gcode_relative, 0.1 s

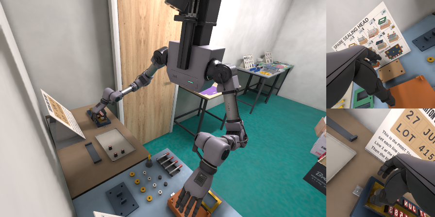R 415 -495 59, 0 1 -100, 99 -12 0, 56, tips 15 8 124, 23 79 125, 5 79 126, -11 40 66, -27 38 60. L 486 386 198, 0 0 -100, -100 0 0, 96, tips 15 12 123, 26 -105 124, 5 -106 125, -16 -106 122, -40 -102 103. Base. Camera 838 516 795, -65 -56 -51, -69 72 8

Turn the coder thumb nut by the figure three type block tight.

T1 G91 G1 X4.9 Y-2.1 Z0.5 A0.0 B0.0 C0.0 S46.8
T1 M100 (thumb) 0.1 1.2 0.2
